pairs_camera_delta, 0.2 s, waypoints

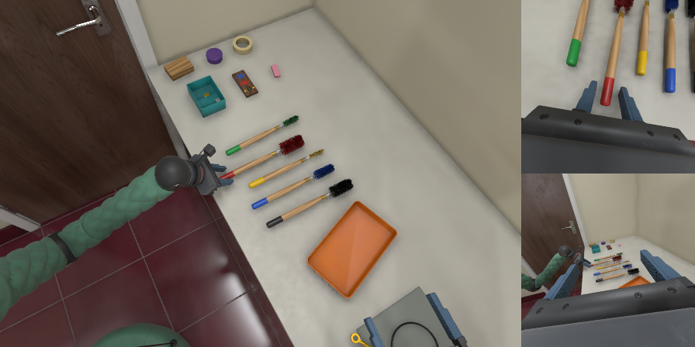R 244 240 556, -32 -83 45, 95 -31 9, 110. L -108 6 989, 55 3 83, 48 81 -35, 40. Camera 927, 4 -42 -91

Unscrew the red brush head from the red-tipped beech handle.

R: position x=+0 y=+1 z=+0 rotation rx=+0.1 ry=+0.0 rz=+0.0 | L: position x=+4 y=+1 z=+4 rotation rx=+0.2 ry=+0.6 rz=-0.3
